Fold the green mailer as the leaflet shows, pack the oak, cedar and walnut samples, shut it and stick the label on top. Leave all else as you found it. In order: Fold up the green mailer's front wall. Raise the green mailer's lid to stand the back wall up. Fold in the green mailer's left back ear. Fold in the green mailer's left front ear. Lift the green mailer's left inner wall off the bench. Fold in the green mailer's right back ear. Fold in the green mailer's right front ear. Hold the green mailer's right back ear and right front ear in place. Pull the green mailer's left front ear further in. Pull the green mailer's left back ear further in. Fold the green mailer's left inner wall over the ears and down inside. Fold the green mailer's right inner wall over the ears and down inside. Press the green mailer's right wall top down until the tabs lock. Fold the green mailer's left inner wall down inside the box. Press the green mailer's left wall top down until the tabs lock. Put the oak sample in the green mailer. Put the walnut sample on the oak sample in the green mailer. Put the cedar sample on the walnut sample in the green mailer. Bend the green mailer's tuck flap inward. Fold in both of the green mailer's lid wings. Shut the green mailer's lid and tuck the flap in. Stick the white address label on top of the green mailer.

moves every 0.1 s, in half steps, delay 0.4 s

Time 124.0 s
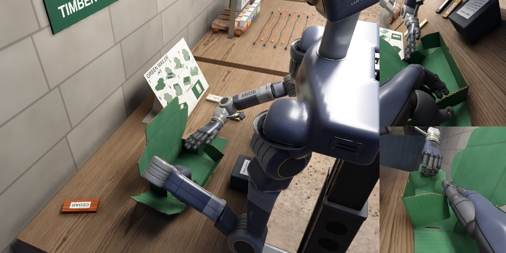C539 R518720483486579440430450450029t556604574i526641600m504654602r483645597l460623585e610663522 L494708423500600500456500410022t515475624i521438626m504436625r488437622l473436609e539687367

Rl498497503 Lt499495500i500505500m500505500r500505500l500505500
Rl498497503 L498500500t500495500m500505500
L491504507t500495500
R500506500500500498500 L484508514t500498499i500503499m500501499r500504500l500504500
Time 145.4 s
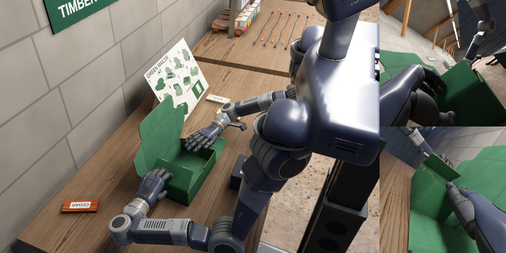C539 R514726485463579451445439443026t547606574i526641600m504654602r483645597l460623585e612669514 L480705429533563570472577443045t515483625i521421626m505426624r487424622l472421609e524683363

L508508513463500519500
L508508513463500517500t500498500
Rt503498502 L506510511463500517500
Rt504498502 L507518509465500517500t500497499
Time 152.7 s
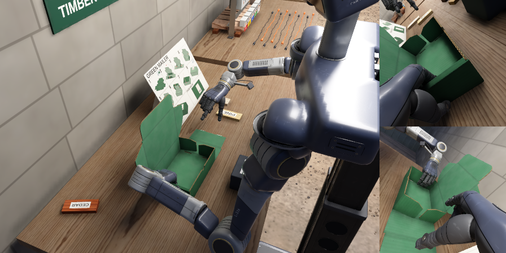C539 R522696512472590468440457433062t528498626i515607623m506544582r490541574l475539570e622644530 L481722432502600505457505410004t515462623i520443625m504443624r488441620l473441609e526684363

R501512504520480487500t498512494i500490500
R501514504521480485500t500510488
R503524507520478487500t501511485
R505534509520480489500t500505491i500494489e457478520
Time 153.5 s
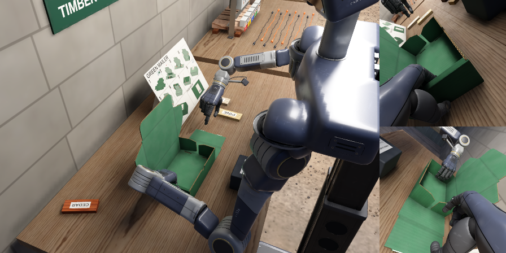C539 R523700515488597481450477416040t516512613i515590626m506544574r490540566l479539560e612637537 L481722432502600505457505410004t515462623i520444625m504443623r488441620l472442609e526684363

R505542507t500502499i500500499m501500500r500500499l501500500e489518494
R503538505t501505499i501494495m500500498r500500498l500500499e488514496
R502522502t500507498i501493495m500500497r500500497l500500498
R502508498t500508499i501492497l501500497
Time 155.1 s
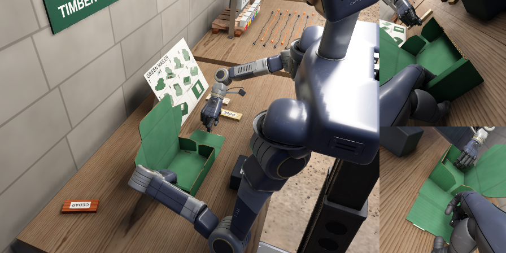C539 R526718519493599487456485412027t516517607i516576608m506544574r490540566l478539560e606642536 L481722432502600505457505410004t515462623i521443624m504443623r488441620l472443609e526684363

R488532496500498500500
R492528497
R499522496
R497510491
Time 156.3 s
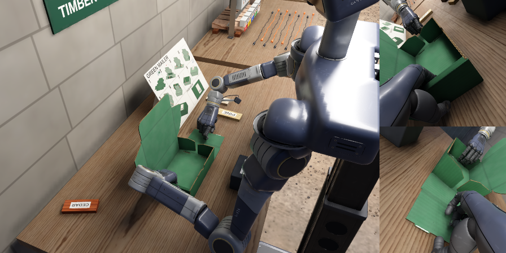C539 R522727515494599487457486411028t516517607i516576608m506544574r490540566l478539560e600647535 L481722432502600505457505410004t515462623i521443624m503443623r488442620l472443609e526684363

R496468489467510519500e519528481
R496466487464510523500e516534476 Lt501481493i500508497l500501500
R495466483464510525500e512538472
R491470476466510523500e510538471
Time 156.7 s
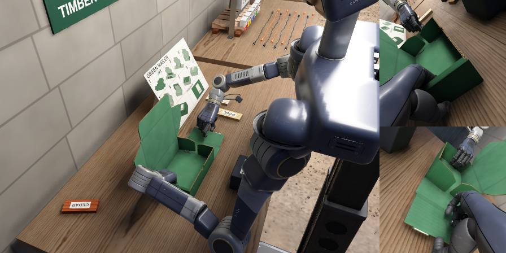C539 R521723515490598482453479414028t516516607i516576608m506544574r490540566l478539560e604648533 L481722432502600505457505410004t515463623i521444624m503443623r488442620l472443609e526684363

R490472472471510520500t501502499e508534473 Lm501507496l499500500
R487476468477510515500t501502499 Lt500480492l501500500
R485482465484510510500
R490492474491508507500
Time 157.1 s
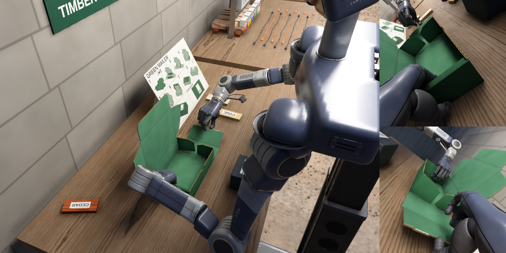C539 R519715513472587459452450428028t515517607i516576608m506544574r490540566l478539560e608655528 L481722432502600504457505410004t515464623i521445624m503445622r488442620l472444609e526684363

Rt501498501 Ll500501500
Lm501507495
Rt501496502
hold
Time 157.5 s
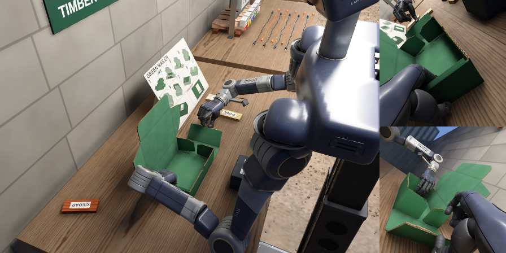C539 R517709509460576449453435440025t516520605i516576608m506544574r490540566l478539560e611660523 L481722432502600504457505410004t515464623i521445624m503445622r488442620l472444609e526684363

R500512500505496495500t501495502
R498520514516490486500
R499530520525486482500t500495501
R503538517529484480500t499496501e469464534
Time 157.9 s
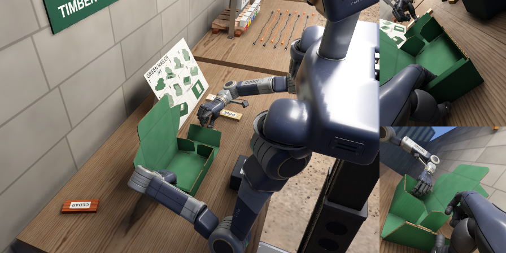C539 R516708507457574448453433443024t516521605i516576608m506544574r490540566l478539560e612661522 L481722432502600505457505410004t515464623i521445624m503445622r488442620l472444609e526684363

R508540511532484479500e471464532
R509540507533484481500t499500500e472468526
R509538507531486483500t499501500e475474520
R507536507526490486500t499502499e475478516
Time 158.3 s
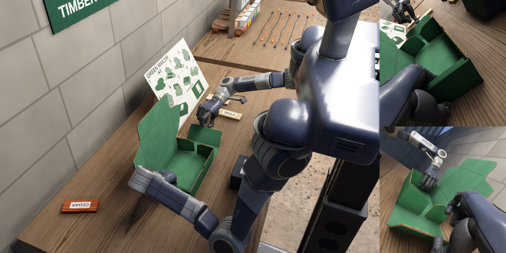C539 R517711511467583454451443433028t518517607i516576608m506544574r490540566l478539560e609657527 L481722432502600505457505410004t515464623i521445624m504445621r488442620l472444609e526684363

R507532507524492488500t499502499
R507528507522494489500t500502499
R505522505515496492500 Lt500481493i500509497m501508496l501502499
hold
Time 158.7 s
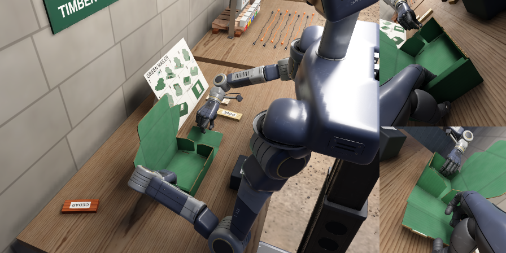C539 R519719514483594470453465419030t517514607i516576608m506544574r490540566l478539560e603650533 L481722432502600505457505410004t515463623i521444624m504444621r488442620l472444609e526684363

hold
hold
R494504499500492502500
R488506500496488501500
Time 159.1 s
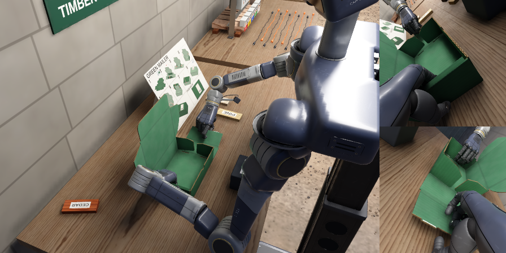C539 R520726517493599485455484412028t516517607i516576608m506544574r490540566l478539560e599647535 L481722432502600505457505410004t515463623i521444624m504444622r488442620l472444609e526684363

R487504494493492503500
R490502488491498505500
R494494487489502504500
R496486487489504504500
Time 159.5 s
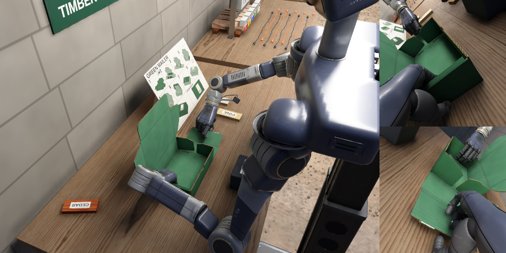C539 R520727517493599487458485411027t517518606i516576607m506544574r490540566l478539560e598647535 L481722432502600505457505410004t515463623i522444625m504444622r488442620l473444609e526684363

R495478491489506506500
R497474491489506506500
R497476491485508508500e513506496
R497476493480510509500e513512492
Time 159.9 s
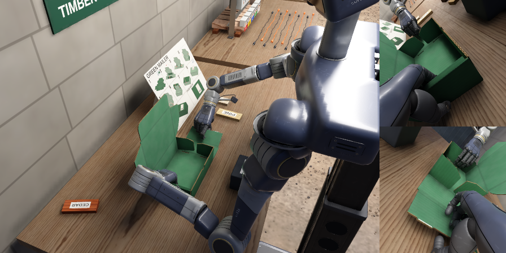C539 R518726516492598482460481410027t516518606i516576608m506544574r490540566l478539560e596649534 L482722432502600505457505410004t515463623i522444625m504444622r488442620l473445609e526684363

R497476491474512514500e515522484
R496472489471512518500
R496470487469512519500
R495470483469514519500
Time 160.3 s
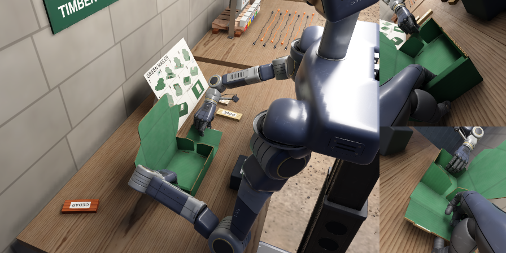C539 R517722514487596474458471414027t516517606i516576608m506544574r490540566l478539560e599650533 L481722432502600505457505410004t515463623i522444625m504444622r488442620l473445609e526684363

R493470479475514516500
R491472478482512513500
R494482485489508508500
hold
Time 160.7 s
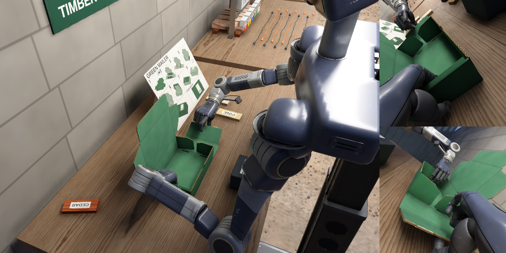C539 R515715511472585455455447428027t516517606i516576608m506544574r490540566l478539560e603656529 L481722432502600505457505410004t515463623i522444625m504444622r488442620l473445609e526684363

hold
Lt500480492l500499500
hold
hold
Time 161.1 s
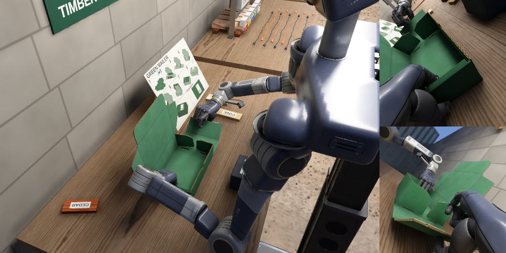C539 R513710507460575447455433440027t516517606i516576608m506544574r490540566l478539560e607662523 L481722432502600505457505410004t515463623i522444625m504444622r488442620l473445608e526684363

R502500498
R503502496
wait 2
R500498498
hold
L500504498
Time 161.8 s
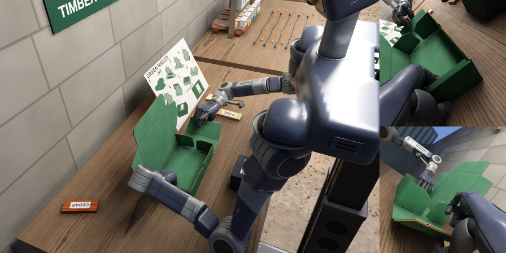C539 R513710507459574447455433441027t516517606i516576608m506544574r490540566l478539560e607662523 L481722432502600505457505410004t515463623i522444625m504444622r488442620l473445608e526684363

Rt500501500 L500506498
R499496494505492497500 L500508498
R496490487511480492500e475472531 L500510500
R493480479514478490500e474464535
R490470472511486494500e488470524 L500510498
R485460467509498495500
R480452458507510497500
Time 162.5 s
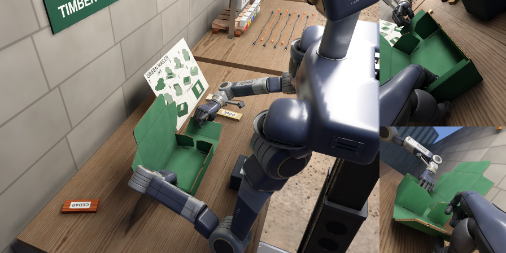C539 R513710507461575447456434439027t516518606i516576608m506544574r490540566l478539560e606661524 L481722432502600505457505410004t515463623i522444625m504445621r488442620l473445608e526684363

R477450450507512497500t500499500
R473458437507506495500e500484510
R472468433507502495500l501499500e485480516
R472476433505502497500t500501500e478484513
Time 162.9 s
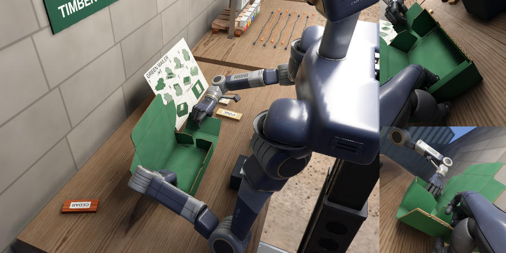C539 R511704502471581450459442430027t516518606i516576608m506544574r490540566l478539560e603655529 L481722432502600505457506410004t515464623i522444624m504445621r488442620l473445608e526684363

R480484448505502497500t500502500
R490492474
Rl501499499
Rt500502499
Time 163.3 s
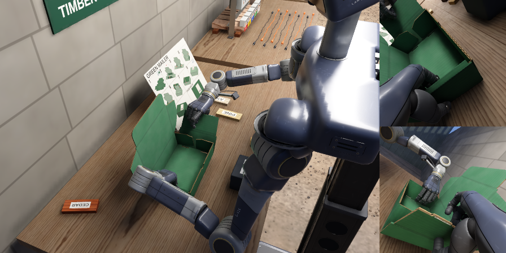C539 R507696492471585456454447429029t516516607i516576608m506544574r490540566l478540560e604651532 L481722432502600505457505410004t515464623i522445624m504445621r488442620l473445608e526684363

R506502515495500503500
R520508543493502505500t500503499
R529504563493502503500t499502499l500499500e530508492
R530494567e524490502
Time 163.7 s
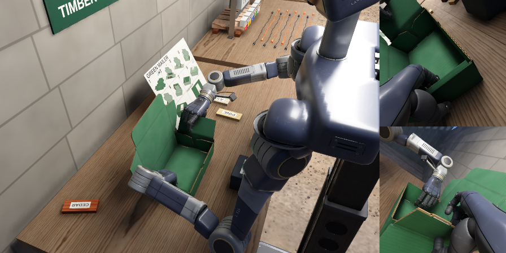C539 R503693484473587458453450427028t516516607i516576608m506544574r490540566l479540560e602649533 L481722432502600505457506410004t515464623i522445624m504445621r488442620l473445608e526684363

R528480569504500499500e521472511
R528466567511500494500e520456517
R523468550511500494500e514460516
R511482522t501499501l500501500
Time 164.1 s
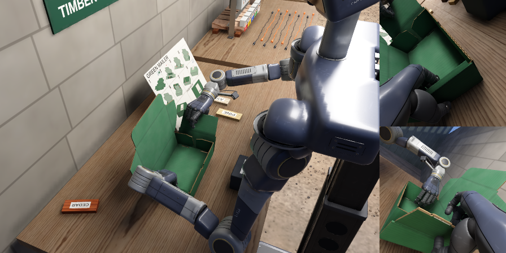C539 R506694490471585456454447429027t516518606i516576608m506544574r490540566l479539559e605651532 L481722432502600505457506410004t515464623i522445624m504445621r488442620l473445608e526684363

R502494502500500498500
hold
Rt500499500
R501500496
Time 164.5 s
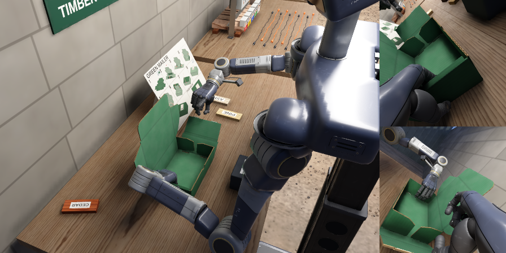C539 R513688506474588460452452426026t516519606i516576608m506544574r490540566l479538560e609643535 L481722432502600505457505410004t515463623i522444625m504444622r488442620l473444609e526684363

hold
Rt500498503i500503505m500500504r500500501
Rt503491512i500512514m499502520r500498511l501498505
Rt499481517i502523516m498523542r498512541l501500525 Lm501507497
Rt497475512i504525509m498555544r497539553l497523545
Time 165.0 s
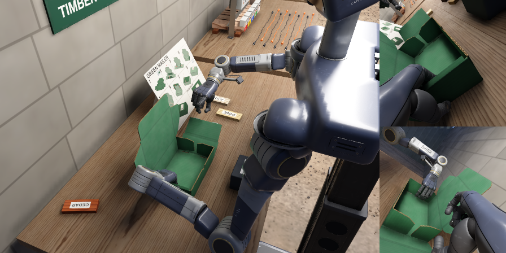C539 R513688507474588460452452426027t516517607i516576608m506544574r490540566l479539560e609643535 L481722432502600505457505410004t515463623i522444625m504444622r488442620l473444609e526684363

Rt498481505i505515503m499553529r496565541l491557539
Rt500489500m500535508r499549517l492559518
Rt500496499i501501500m500517500r501526501l496542497
Rr501512497l500515495
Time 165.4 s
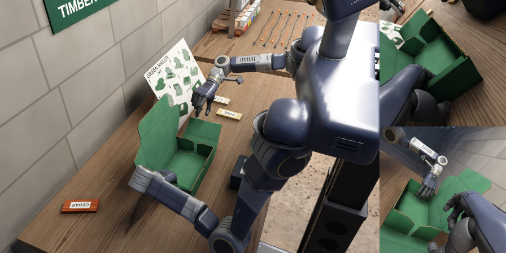C539 R513688507474588460452452426056t517503622i517596624m505554608r489542595l480537576e609643535 L481722432502600505457505410004t515463623i522444625m504444622r488442620l473444609e526684363

R502500500t499505501i500496501m500495500r500502498l501490503
R508504511500502502500t500513501i500488501m500488500r500492499l501492504 Ll501501500
R515508523497506504500t500516501i500488501m500488500r500489500l501493503
R518510527495506503500t500513500i500489500m500488500r500489500l500492501
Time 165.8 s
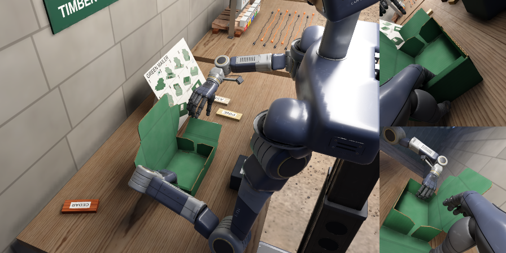C539 R513688507474588460452452426096t516488623i521605625m504601625r487599624l471597606e609643535 L481722432502600505457505410004t515462623i522444625m505444622r488442620l473444609e526684363

R518512527495506503500t500512500i500489500m500488500r500489500l500486501
R518512525495506503500t500513500i500489500m500488500r500489500e511508494
R518510527495504503500i500490500m500490500r500488500
R520510527495504503500t500503500i500496500m500495500r500495500
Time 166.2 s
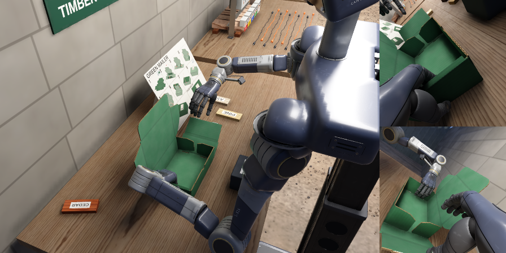C539 R515689510472587460451451428075t515503624i521593626m504593625r488594622l472592608e611644534 L481722432502600505457505410004t515462623i522444625m505444622r488442620l474444609e526684363

R518510527495506503500t500502500i500495500m500497500r500495500
R518512525495506503500t500502500i500498500
R518512527495506503500t500509499i500495499m500497499
R518512527495506503500t500502500i500498500m500499500e503504496
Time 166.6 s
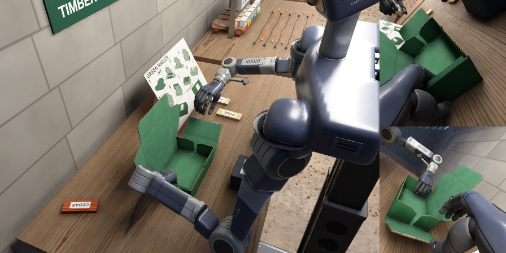C539 R519692517468585457450447432048t515516624i521580626m504578625r488580622l472579609e614646532 L481722432502600505457505410004t515462623i522444625m505444622r488442620l474444609e526684363

R518512525495504503500t500499500 Lt501481493m500507497l501502499
R515516523498504502500
R512526516498504502500
R507546507500502500500
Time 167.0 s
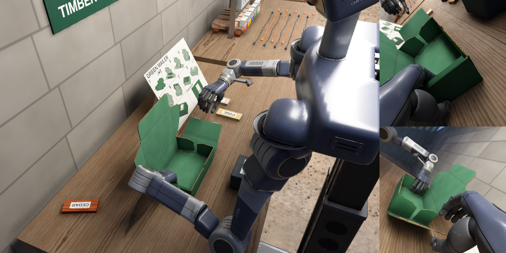C539 R523694523463582456448442437040t515520624i521576625m504576625r488577622l472579609e616649529 L481722432502600505457505410004t515462623i522444625m505444622r488442620l474444609e526684363

R502566498502500498500e479520495
R496574487503498496500e472522496
R490570474e473524492
R482548461502496498500
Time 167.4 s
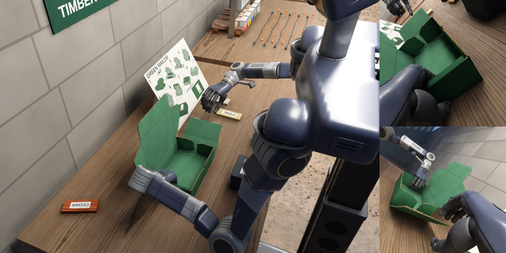C539 R526699528460580455447440440043t515518624i521576626m504576625r488577622l472579609e616651528 L481722432502600505457505410004t515462623i522444625m504444622r488442620l474444608e526684363

R479522454502494500500
R480490457497494504500
R482468461493494505500
R482464461491492507500
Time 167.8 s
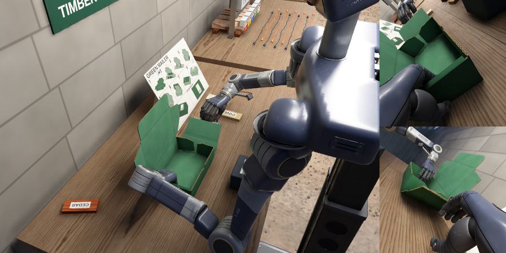C539 R524715524463581455447442439043t515518624i521576626m504576625r488577622l472579609e611656527 L481722432502600505457505410004t515462623i522444625m504444622r488442620l474444608e526684363

R480470457489488508500e484504502
R477476452488486510500m500501500e473506502
R475482452488486510500e467518493
R475486450487484508500e462526484
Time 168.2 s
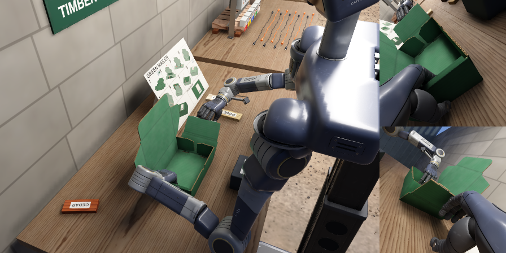C539 R520712515463579451452438438043t515518624i521576626m504576625r488577622l472579609e610659525 L481722432502600505457505410004t515462623i522444625m504444622r488442620l474444608e526684363

R475490450487484508500e457522487
R475492450487484506500e457514493
R475494452489486504500e460510496
R479496454493492505500e475510494
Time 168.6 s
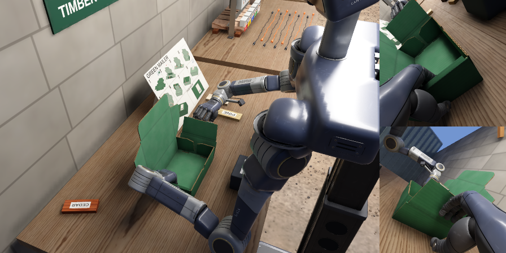C539 R515707505463571440463430439043t515518624i521576626m504576625r488577622l472579609e605661525 L481722432502600505457505410004t515462623i522444625m504444622r488442620l474444608e526684363

R482498459i501502500e489510490
R484502461e493508491
R483508463505500497500
R485510467517500493500i500506500
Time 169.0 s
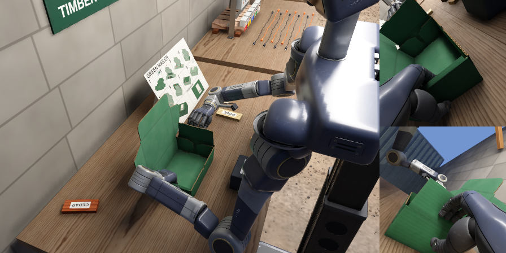C539 R510705496467564431472423442042t515518624i521575626m504576625r488577622l472579609e596664523 L481722432502600505457505410004t515462623i522444625m504444622r488442620l474444608e526684363

R490508474528502486500i500505500
R493506481535502483500i500501500
R494506485537500483500i500499500e501462533
R494506487537500483500i500498500e492454537
